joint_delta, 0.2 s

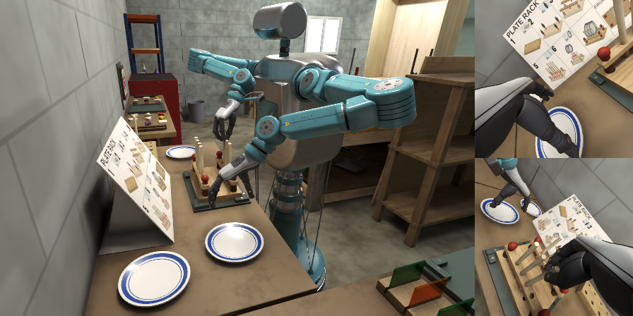R joints 109 0 -97 122 57 -85 102, 341 97 194, 2 1 -100, 90 43 2, 2, tips 14 39 124, 24 55 125, 6 57 125. L joints 34 94 -48 134 43 -48 61, 401 369 106, 0 0 -100, -100 0 0, 96, tips 15 12 123, 21 -106 124, 4 -106 125. Torso joints 289. Base. Camera 605 1008 516, -30 -87 -39, -95 32 1

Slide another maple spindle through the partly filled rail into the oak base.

R496499497502494498504498t500509497i499496498m500494497 L502505502504504500501500 T497 B500500500
